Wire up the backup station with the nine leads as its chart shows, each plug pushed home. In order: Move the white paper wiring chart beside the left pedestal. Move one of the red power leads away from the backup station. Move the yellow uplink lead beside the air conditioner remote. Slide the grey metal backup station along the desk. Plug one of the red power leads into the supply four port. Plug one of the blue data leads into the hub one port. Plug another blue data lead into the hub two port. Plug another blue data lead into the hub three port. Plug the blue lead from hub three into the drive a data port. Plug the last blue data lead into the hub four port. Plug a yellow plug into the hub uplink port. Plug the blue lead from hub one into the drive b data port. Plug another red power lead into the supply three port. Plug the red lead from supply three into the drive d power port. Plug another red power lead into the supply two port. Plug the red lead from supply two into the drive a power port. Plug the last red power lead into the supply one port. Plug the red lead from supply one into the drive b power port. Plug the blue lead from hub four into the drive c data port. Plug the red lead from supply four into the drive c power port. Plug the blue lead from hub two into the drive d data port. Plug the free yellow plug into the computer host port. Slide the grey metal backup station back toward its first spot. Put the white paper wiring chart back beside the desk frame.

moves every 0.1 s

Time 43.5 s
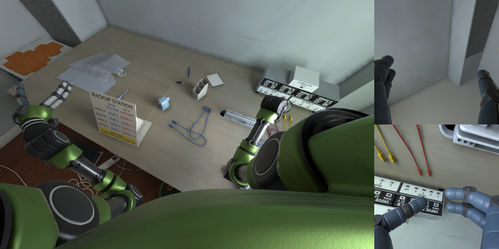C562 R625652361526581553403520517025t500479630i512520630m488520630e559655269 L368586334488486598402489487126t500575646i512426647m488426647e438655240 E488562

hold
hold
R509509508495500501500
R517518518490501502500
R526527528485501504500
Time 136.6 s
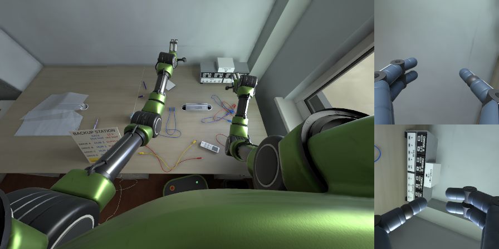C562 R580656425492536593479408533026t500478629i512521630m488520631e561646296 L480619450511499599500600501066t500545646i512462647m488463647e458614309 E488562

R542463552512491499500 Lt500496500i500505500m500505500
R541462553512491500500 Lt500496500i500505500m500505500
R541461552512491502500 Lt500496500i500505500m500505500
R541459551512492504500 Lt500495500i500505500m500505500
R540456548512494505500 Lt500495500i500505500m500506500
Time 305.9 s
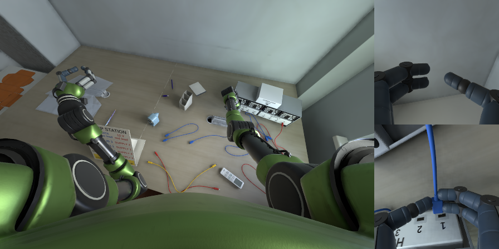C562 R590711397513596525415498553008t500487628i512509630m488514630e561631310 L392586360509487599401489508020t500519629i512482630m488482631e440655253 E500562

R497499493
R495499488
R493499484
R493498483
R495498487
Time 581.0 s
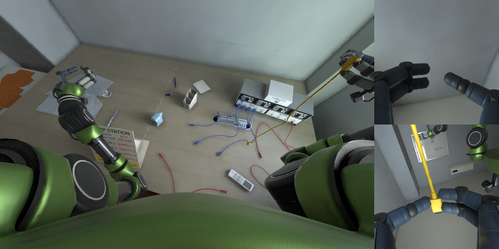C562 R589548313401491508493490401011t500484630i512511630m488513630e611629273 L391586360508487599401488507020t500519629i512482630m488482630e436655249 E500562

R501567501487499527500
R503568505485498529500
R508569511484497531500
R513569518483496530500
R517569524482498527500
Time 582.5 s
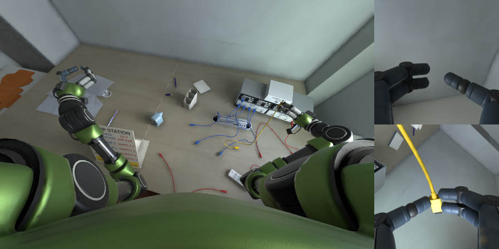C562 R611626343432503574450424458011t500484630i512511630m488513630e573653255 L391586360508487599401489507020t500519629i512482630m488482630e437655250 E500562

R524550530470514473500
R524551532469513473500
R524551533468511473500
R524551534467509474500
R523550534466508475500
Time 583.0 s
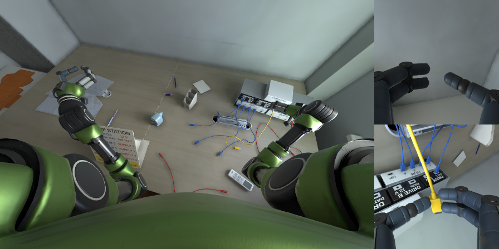C562 R625654359463566565416447507011t500484630i512511630m488513630e576650266 L391586360508487599401489507020t500519629i512482630m488482630e437655250 E500562

R522548533466506477500
R519546531467504478500
R514544525472502482500t500509495m500494497
R509545518479501487500
R504549510487501492500
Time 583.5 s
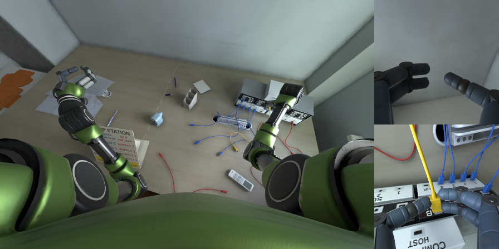C562 R633675370488594531406479527011t500484629i512511630m488513631e578642284 L391586359508487599401489507020t500519629i512482630m488482630e437655249 E500562

R501553504
R499555500498501498500
R498552499
R498546498500500499500
R497537498
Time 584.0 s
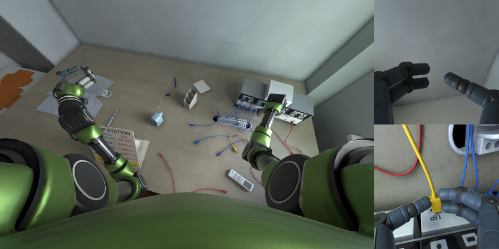C562 R633698371491596527406483528010t500485629i512511630m488513631e577643284 L391586359508487599401488507020t500519629i512482630m488482630e437655249 E500562

R498523498
hold
hold
hold
hold
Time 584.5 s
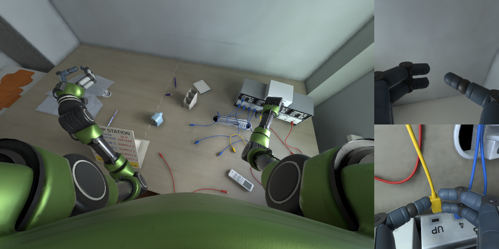C562 R633702371491596527406483528010t500485629i512511630m488513631e576643284 L391586359508487599401488507020t500519629i512482630m488482630e437655249 E500562

hold
R499499499
R500499500
hold
hold
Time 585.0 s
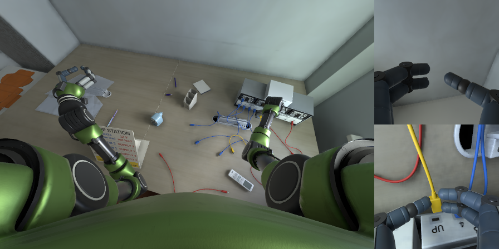C562 R633702372491596527406483528010t500485629i512511630m488513631e576643284 L391586359508487599401488507020t500519629i512482630m488482630e437655249 E500562

hold
hold
hold
hold
hold
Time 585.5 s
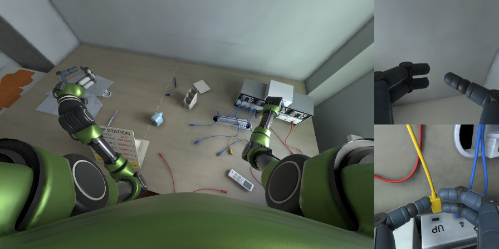C562 R633702372491596527406483528010t500485629i512511630m488513631e577643284 L391586359508487599401488507020t500519629i512482630m488482630e437655249 E500562

hold
hold
hold
hold
hold
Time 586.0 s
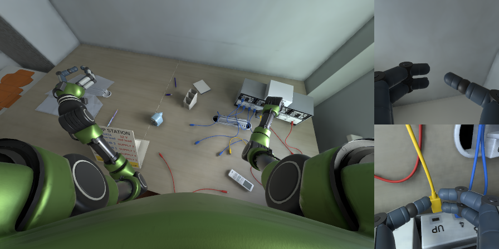C562 R633702372491596527406483528010t500485629i512511630m488513631e576643284 L391586359508487599401488507020t500519629i512482630m488482630e437655249 E500562

hold
R498501500497510501500
R498503503494518503500t500512493i500487490m500491495
R499502505495516502500t500513493i500486490m500490495
R501501505497508501500t500513493
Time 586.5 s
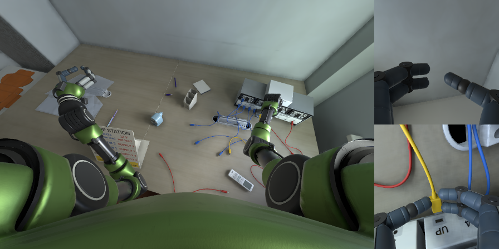C562 R633704373493597524412482544010t500485629i512511630m488513631e578640289 L391586359508487599401489507020t500519629i512482630m488482630e437655249 E500562

R502499505
R503498507
R503498507
R502499506
R501499505
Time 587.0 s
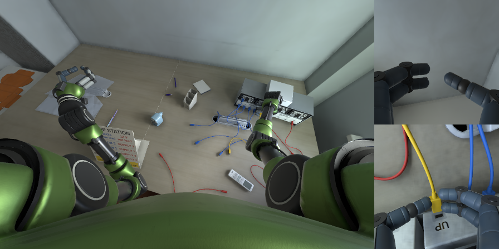C562 R635703376493597523412483545010t500485629i512511630m488513631e580636293 L391586359508487599401488507020t500519629i512482630m488482630e437655249 E500562

R501498504
R501499503
R501499503
R501498503
R501498504
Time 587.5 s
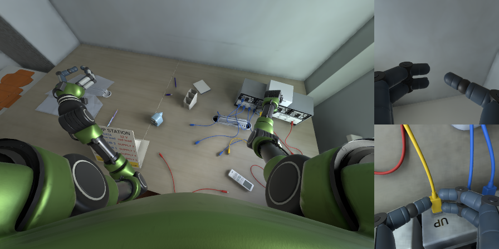C562 R636703379492597523412483545010t500485629i512511630m488513631e582634296 L391586359508487599401489507020t500519629i512482630m488482630e437655249 E500562

R501498505
R502499505
R502498506
R503498507
R503498508
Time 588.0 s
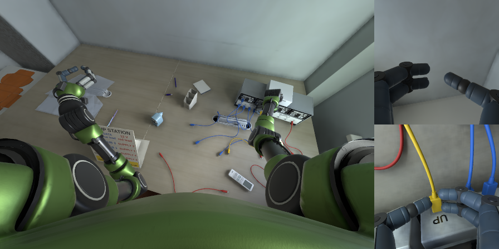C562 R637703381493597523412483545010t500485628i512511630m488513631e583632299 L391586360508487599401489507020t500519629i512482630m488482630e437655250 E500562

R502498506
R502497506t500514491i500489494m500489493
hold
hold
hold
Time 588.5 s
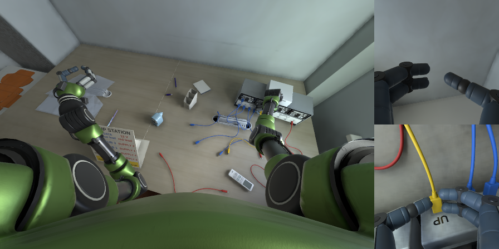C562 R637704381492597522412483545009t500486628i512511630m488514630e584631300 L391586360508487599401489507020t500519629i512482630m488482630e437655250 E500562

hold
R500496503
R499496500
R497497496
R496497494
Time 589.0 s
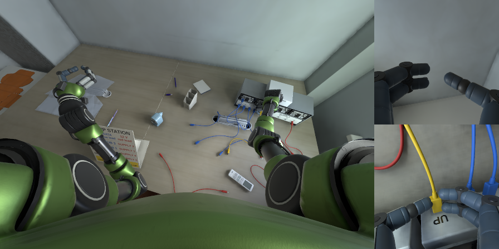C562 R637703380493597523412483544009t500486627i512511630m488514630e582633297 L391586360508487599401488507020t500519629i512482630m488482630e437655250 E500562

R495498494
R496498494
R496498495
hold
hold
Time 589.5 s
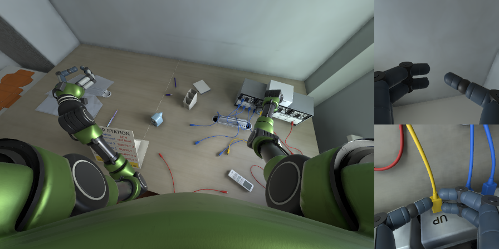C562 R636703379493597524412482544009t500486627i512511631m488513630e581634296 L391586359508487599401488507020t500519629i512482630m488482630e436655249 E500562

hold
R498498497
hold
hold
R498498496t500512492i500487492m500490495
R498498497
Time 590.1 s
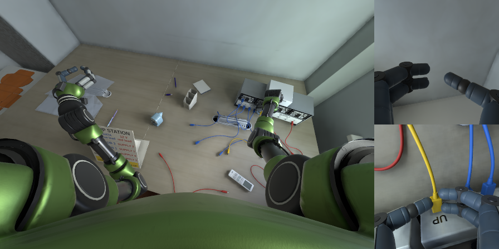C562 R636703380492597523412482544009t500486627i512511631m488513629e582633296 L391586359508487599401488507020t500519629i512482630m488482630e437655249 E500562

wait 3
Rt500512493i500488492m500491496
Rt500506497i500494497m500495498
Rt500499500i500500501m500499500
Rt500498500i500502500m500502500
Rt500497500i500503500m500503500
Rt500497499i500504499m500504499
Rm500503500
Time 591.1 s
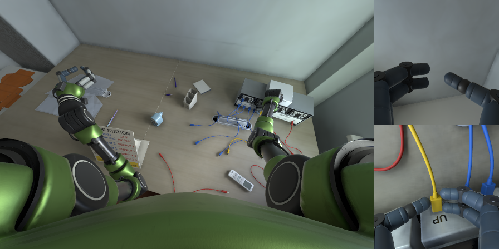C562 R636703380493597523412483545015t500483628i512514631m488516630e582633296 L391586359508487599401488507020t500519629i512482630m488482630e437655249 E500562

Rt500499500i500505499
Rt500499501i500504500m500501501
R497497495t500499502m500501501
R496495490
R493489484
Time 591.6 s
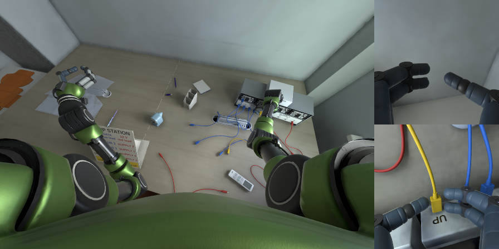C562 R636702378493597523412483545020t500481629i512518631m488518630e581634295 L391586359508487599401488507020t500519629i512482630m488482630e437655249 E500562

R492480481
R492467481m500501500
R493454484
R493445487501502501500
R493442491502504501500
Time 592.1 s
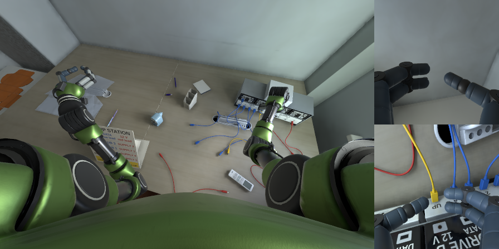C562 R633687372493597524413482545021t500481629i512519631m488518630e578640289 L391586359508487599401489507020t500519629i512482630m488482630e437655249 E500562

R491449493506510503500
R489462494510517505500
R486477494514524507500
R483488493517530508500
R481494493519533508500
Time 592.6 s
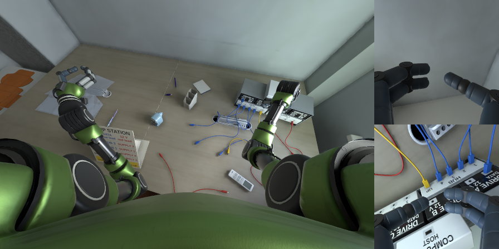C562 R629671370494592539427470561021t500481629i512519631m488519630e576643284 L391586359508487599401488507020t500519629i512482630m488482630e437655249 E500562

R480497492520535509500
R479498492520535510500
R478498491520536511500
R477498489519536511500
R476499488519535511500
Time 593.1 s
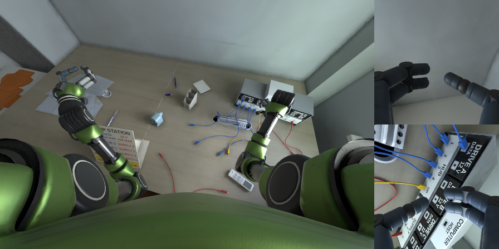C562 R619669367514574566478437575021t500481629i512519631m488519630e568650271 L391586360508487599401488507020t500519629i512482630m488482630e437655249 E500562

R475499486519535512500
R473500485518535514500
R471500483517535515500
R469501482517535516500
R467502480516535518500
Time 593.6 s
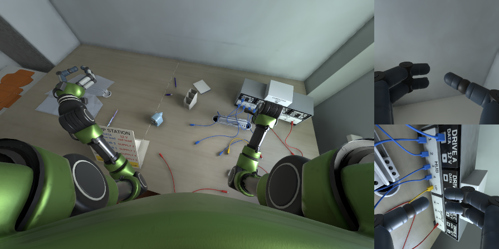C562 R608668360538560570531420552021t500481629i512519631m488519630e558655256 L391586360508487599401489507020t500519629i512482630m488482630e437655249 E500562

R465503478515534520500
R463504477514533521500
R461505476513533522500
R459506476512533524500
R457506476511532526500
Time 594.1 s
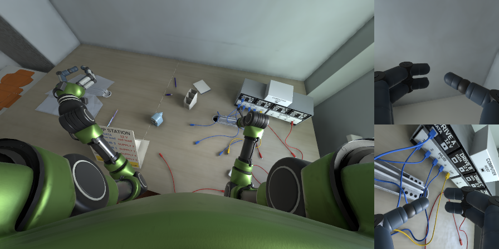C562 R592670350553562558573432507021t500481629i512519631m488519630e552656240 L391586360508487599401489507020t500519629i512482630m488482630e437655250 E500562

R454507476509531527500
R451507475508530528500
R448506476507529530500
R446506476506528531500
R444504478504526532500
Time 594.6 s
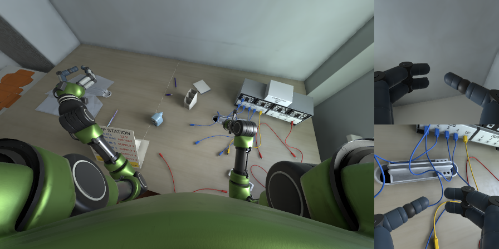C562 R573673340547577544588466466021t500481629i512519631m488519630e551654226 L391586360508487599401489507020t500519629i512482630m488482630e437655250 E500562

R441502479503525533500
R438498480502524535500
R436495481501523536500
R436491483500521535500
R437488485499518534500
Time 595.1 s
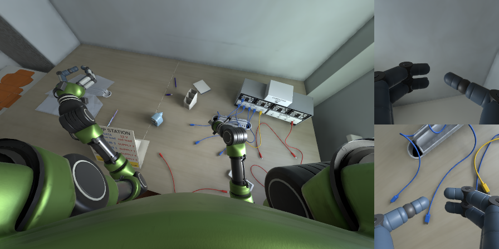C562 R542672330512594533570515430021t500481629i512519631m488519630e556652217 L391586360508487599401489507020t500519629i512482630m488482630e437655250 E500562

R442486487498515532500
R449486489498512528500
R463489491498508520500
R479494494
R492499497500501504500
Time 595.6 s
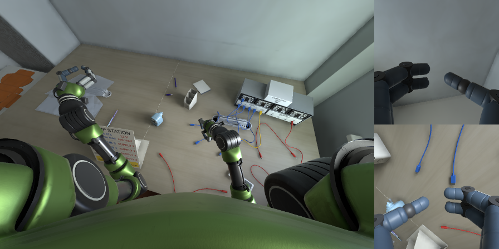C562 R523666326483594531548535420021t500481629i512519631m488519630e561651215 L391586360508487599401489507020t500519629i512482630m488482630e437655250 E500562

hold
hold
hold
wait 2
R496502498
hold
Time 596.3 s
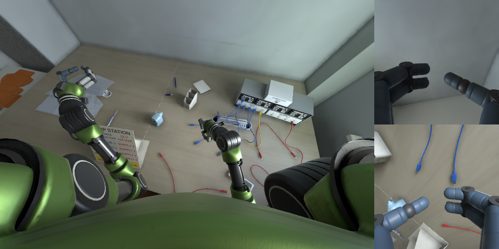C562 R522666326481593531547536420021t500481629i512519631m488519630e561651215 L391586360508487599401489507020t500519629i512482630m488482630e437655250 E500562

hold
R497501498
hold
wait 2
R498496499e493498506 L497497498e499495505
R498488499e493490506 L497489498e499487505
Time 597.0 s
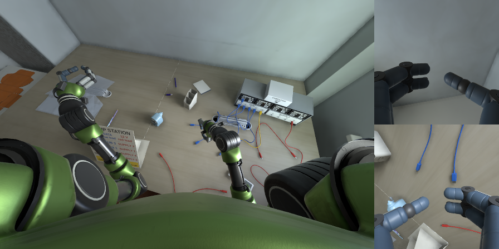C562 R522666326481593531547536420021t500481629i512519631m488519630e562651215 L391585360508487599401489507020t500519629i512482630m488482630e437656250 E500562

R498479499e493482507 L497479498e498479506
R498473498e493478507 L498473498e498475507
R497471498e493478508 L498471498e497474508
R497473498e493478508 L498474498e498474507
R497479498e493478505 L497480498e501475502
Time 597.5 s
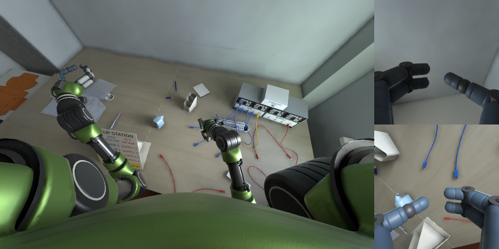C562 R522665326481593531547536420021t500481629i512519631m488519630e561652215 L391584360508487599401489507020t500519629i512482630m488482630e436656251 E500562

Re493483503 L497489498e502482500
R498497498
hold
hold
hold
R496513501497500499500t500498500i500502500m500502500
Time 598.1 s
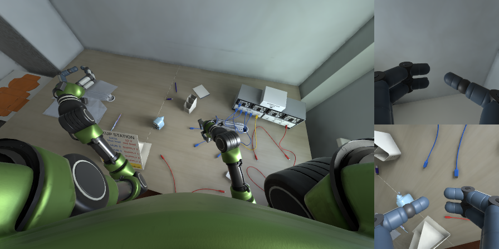C562 R522667326481593531547536420021t500481629i512519631m488519630e562651214 L391586360508487599401489507020t500519629i512482630m488482630e437655250 E500562

R494527502494500498500
R492541502491500497500
R492549501489500496500
R491556500487500496500
R491559499486500496500
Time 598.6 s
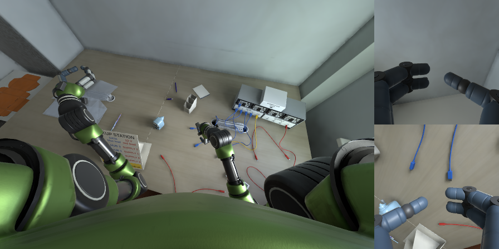C562 R519684327486597518549522416025t500479629i512520631m488520630e561652220 L391586360508487599401489507020t500519629i512482630m488482630e437655250 E500562

R492559497486500495500
R494555495487500495500
R495548493489500496500
R496540493491500496500
R496525495
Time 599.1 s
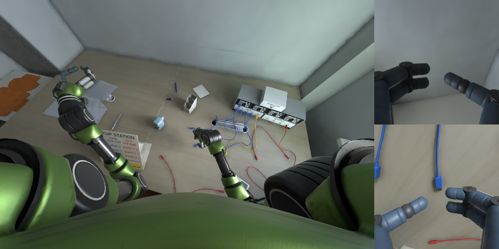C562 R518708324492600498550502413025t500479629i512520631m488520630e559654227 L391586360508487599401489507020t500519629i512482630m488482630e437655249 E500562

hold
R498503498499500500500
hold
hold
R499511499
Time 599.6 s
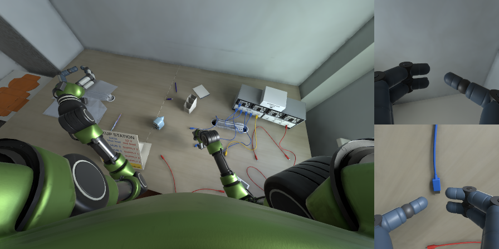C562 R517711324493600496550500413025t500479629i512520631m488520630e559654228 L391585360508487599401489507020t500519629i512482630m488482630e437655250 E500562

R498521498
R498528498
R498527498
R499523498
R499518498
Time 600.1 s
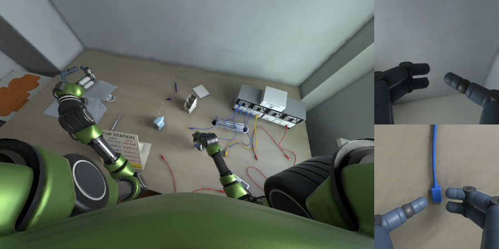C562 R517722324493600495550499413025t500479629i512520631m488521630e558654229 L391586360508487599401489507020t500519629i512482630m488482630e437655250 E500562

R498514499
R498511499
R498507499
hold
hold
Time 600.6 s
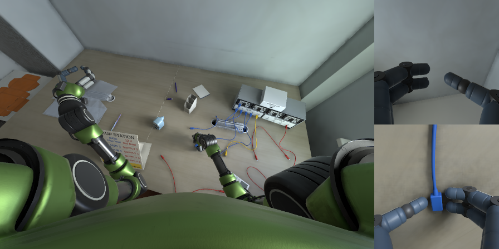C562 R517726324493600496550500413025t500479629i512520631m488521630e558655229 L391585360508487599401488507020t500519629i512482630m488482630e437655250 E500562

hold
hold
R499502499
hold
hold
Rt500499501
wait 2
Rt500504501i500495500m500495500
hold
Rt500505500i500495500m500495500
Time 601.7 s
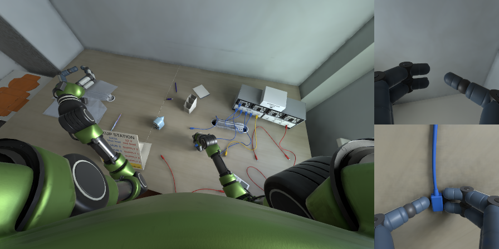C562 R517726324493600496550500413019t500481630i512517631m488517631e558655229 L391586360508487599401489507020t500519629i512482630m488482630e437655250 E500562

Rt500505500i500495500m500495500
Rt500505500i500495500m500495500
Rt500499500i500495500m500499500
Rt500501499i500499499m500499499
Rt500504498i500498498m500497498
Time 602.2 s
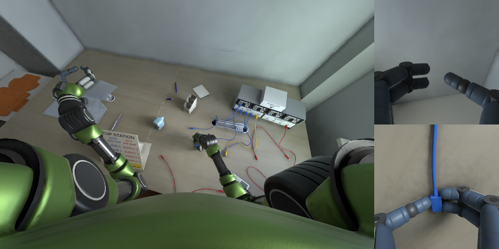C562 R517726324493600496550500413013t500484629i512513631m488514631e558655229 L391585360508487599401488507020t500519629i512482630m488482630e437655250 E500562

Rt500507496i500497497m500496497
Rm500496498
Rt500506497i500495498
Rt500504499i500496499
Rt500503499i500497499m500497499
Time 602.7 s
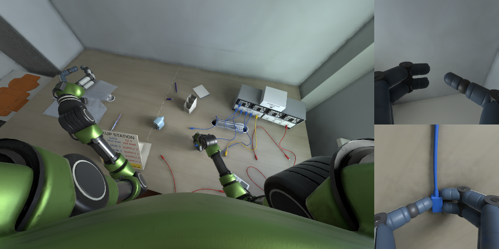C562 R517726324493600496550500413011t500485628i512514630m488514630e558655229 L391585360508487599401488507020t500519629i512482630m488482630e437655250 E500562

hold
hold
R499494499t500505498i500495498m500495498
R501485501t500506497i500494497
R506471503500499499500
R513461505500497497500t500507496
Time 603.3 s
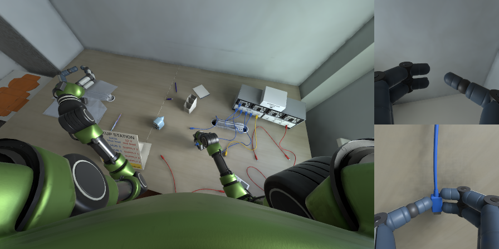C562 R518721324493600496550500413011t500486628i512513630m488514630e558654229 L391585360508487599401489507020t500519629i512482630m488482630e437655249 E500562

R523455501500491492500m500495497
R533453496501485486500m500494497
R542456490501478480500t500508496i500493496
R548460487501473476500t500509496i500492496m500493497
R551463488500468473500t500509495m500492496
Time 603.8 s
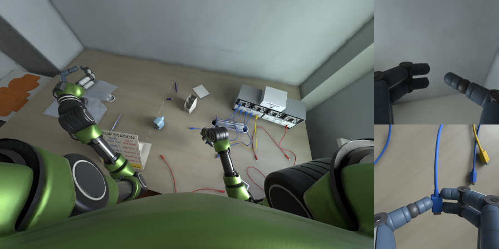C562 R537699323520598500572486432010t500486628i512514630m488514630e557654226 L391585360508487599401488507020t500519629i512482630m488482630e437655250 E500562

R552464492500466473500
R552464498501465474500
R550466502501464475500
R547469507501464476500
R543472512501464477500
